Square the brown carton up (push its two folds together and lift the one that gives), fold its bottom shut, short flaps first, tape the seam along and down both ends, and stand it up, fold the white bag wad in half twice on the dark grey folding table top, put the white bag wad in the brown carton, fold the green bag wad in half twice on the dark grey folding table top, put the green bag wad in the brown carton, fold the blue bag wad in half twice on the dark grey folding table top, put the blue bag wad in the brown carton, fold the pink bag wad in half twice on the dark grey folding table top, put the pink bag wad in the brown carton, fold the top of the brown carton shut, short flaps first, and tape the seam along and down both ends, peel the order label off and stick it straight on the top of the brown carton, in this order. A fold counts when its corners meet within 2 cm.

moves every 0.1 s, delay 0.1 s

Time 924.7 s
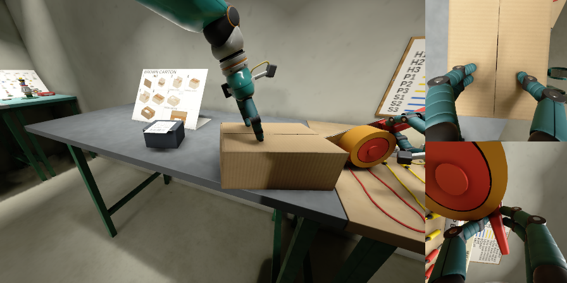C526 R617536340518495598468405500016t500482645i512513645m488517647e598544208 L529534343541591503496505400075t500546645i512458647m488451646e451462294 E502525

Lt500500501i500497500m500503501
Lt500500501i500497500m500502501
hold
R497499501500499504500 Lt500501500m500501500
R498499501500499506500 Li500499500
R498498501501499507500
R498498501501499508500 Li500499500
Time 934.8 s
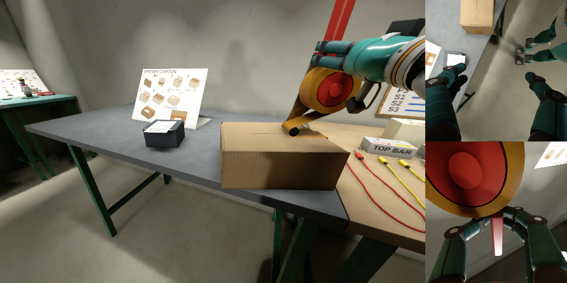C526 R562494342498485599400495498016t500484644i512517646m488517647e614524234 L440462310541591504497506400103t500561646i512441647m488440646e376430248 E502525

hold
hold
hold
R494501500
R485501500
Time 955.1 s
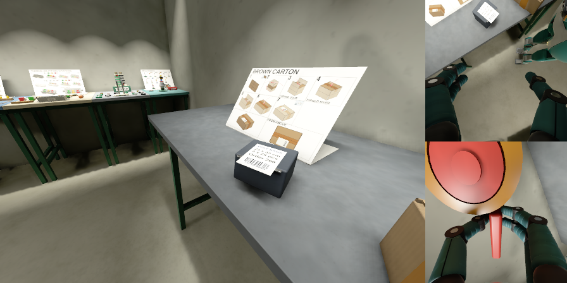C526 R661505329560541568428565525016t500483645i512516646m488515646e628510221 L440462310541591502496504400104t500562646i512441647m488440647e376430248 E502525

R499538500500500500500
R499530500
R499519500
R500512499
R500506499
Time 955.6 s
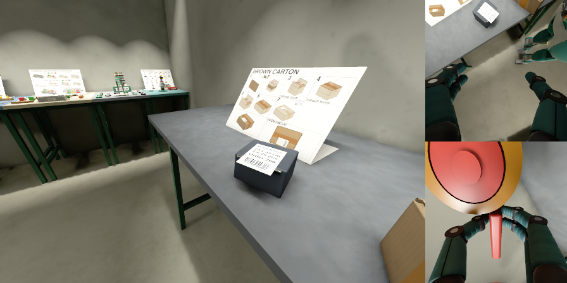C526 R661524329560541569427564525016t500483645i512516646m488515646e624519217 L440462310541591502496504400104t500562646i512441647m488440647e376430248 E502525

R499506500498499501500
R497506502493494505500
R494507504488489510500
R491509505485487514500
R487511505483486515500
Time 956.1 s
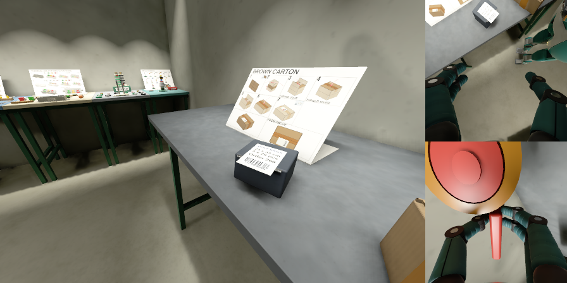C526 R659529330550552569421559513016t500483645i512516646m488515646e626515217 L440462310541591502496504400104t500562646i512441647m488440647e377430248 E502525

R484513505482485514500
R481516505481485513500e501484525
R478520505479485512500
R475522504478485512500
R473523502479485510500
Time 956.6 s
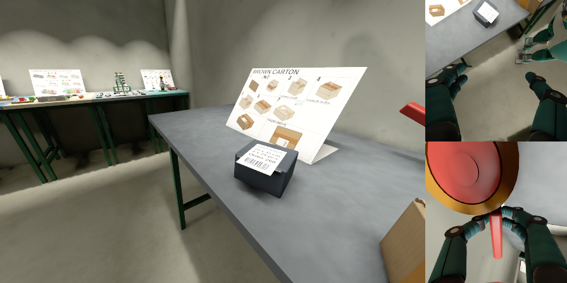C526 R651537333518579558410537478016t500483645i512516646m488516646e629504228 L440462310541591502496504400104t500562646i512441647m488440647e377430248 E502525

R471524500480485508500
R472522497481487506500
R474519496483489505500
R478517496486491504500
R483514496489493502500
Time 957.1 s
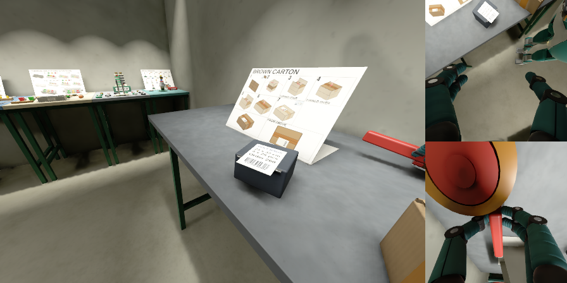C526 R634551332490597523418504443016t500483645i512515646m488515646e622501246 L440462310541591502496504400104t500562646i512441647m488440647e377430248 E502525

R490507497494496501500
R497501499498499500500
hold
R500500500
hold
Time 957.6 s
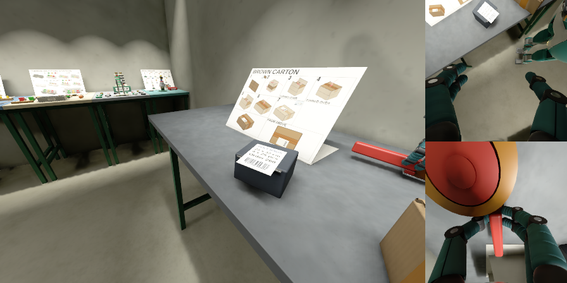C526 R629555331486598512422496438016t500483645i512515646m488516646e619501252 L440462310541591502496504400104t500562646i512441647m488440647e377430248 E502525

Rt500526487i500480492m500481493
R500500500t500514494i500490496m500490497
Rt500499500i500499500m500499500
Rt500498500i500501500m500501500
Rt500498500i500502500m500502500
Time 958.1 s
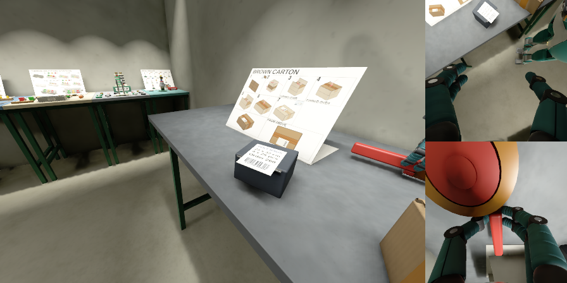C526 R629556331486598512422496438019t500481646i512516646m488517647e619501252 L440462310541591502496504400104t500562646i512441647m488440647e377430248 E502525

Rt500497499i500504499m500504499
Rt500493500i500508500m500508500
Rt500489500i500511501m500511500
Rt500492500i500509501
Rm500506500
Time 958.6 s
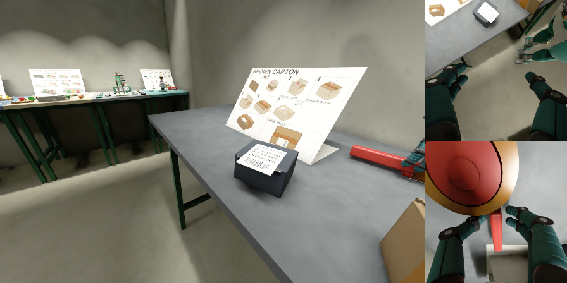C526 R629555331486598512422496438037t500472646i512526646m488526647e619501252 L440462310541591502496504400104t500562646i512441647m488440647e377430248 E502525

Ri500503500 L500500500
hold
hold
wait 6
R500492500
R500479500
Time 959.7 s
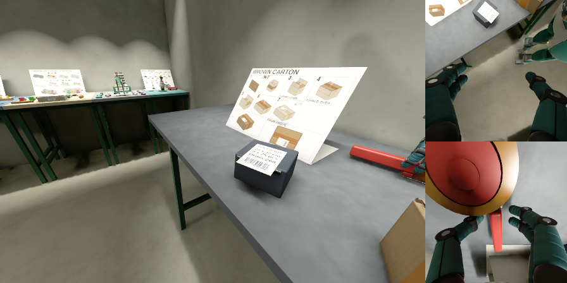C526 R629555331486598512422496438043t500469645i512530647m488530647e619501252 L440463310541591502496504400104t500562646i512441647m488440647e377430248 E502525

R500468500
R500465499
R500473500
R500488500
R500497500500500501500
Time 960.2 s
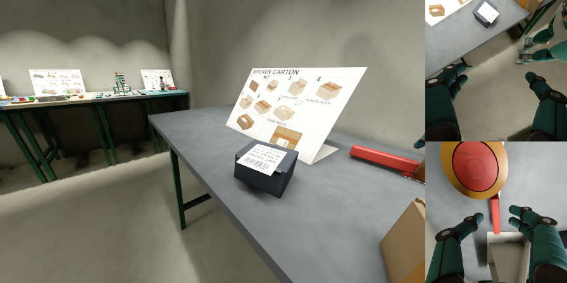C526 R629541331486598512422497438043t500469645i512530647m488530647e621496252 L440462310541591502496504400104t500562646i512441647m488440647e377430248 E502525

hold
R500500500
R498489494t500505500i500495500m500495500
R495469483500500499500
R489458476t500505500i500495500m500495500e517486480
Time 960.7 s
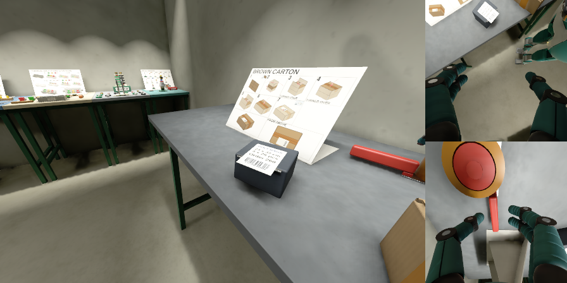C526 R628537329486598512422496438039t500471645i512528647m488528647e622495251 L440462310541591502496504400104t500562646i512441647m488440647e377430248 E502525

R481460475499501499500t500505500i500495500m500495500e518478480
R470470478t500502500i500498500m500498500e517474481
R458481482499503500500t500510497i500492498m500492498e512481485
R450488485502510501500t500503499i500497499m500497499e508493488
R446491486507519501500t500510497i500492498m500492498e506503487
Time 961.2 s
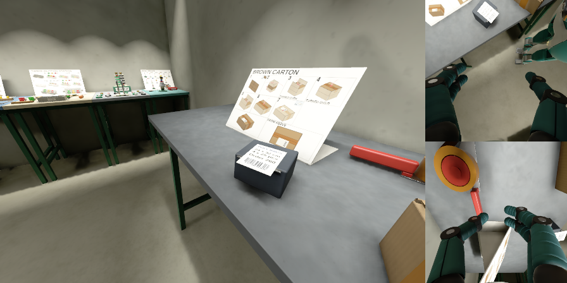C526 R613520318489599513419498441023t500480644i512520646m488520646e630485240 L440463310541591502496504400104t500562646i512441647m488440647e377430248 E502525

R443493485510525502500t500497502i500502501m500501501
R443491486511527503500
R443493488511527505500
R444494492511527506500
R444494497511527507500e484510527
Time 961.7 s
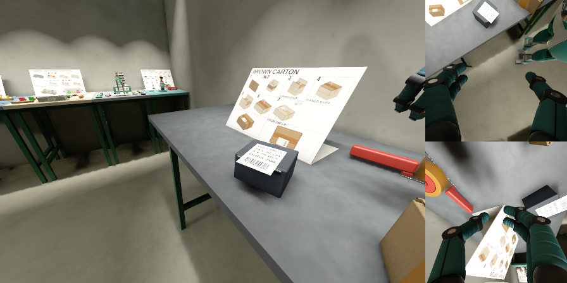C526 R583515312496594535401502485025t500479646i512521646m488520646e631488238 L440462310541591502496504400104t500562646i512441647m488440647e377430249 E502525

R444494501511527509500m500501500e479504534
R445494504511526510500e476497538
R446496508511525511500e472491542
R446496511511525512500e467488543
R446497512511524514500e462487542
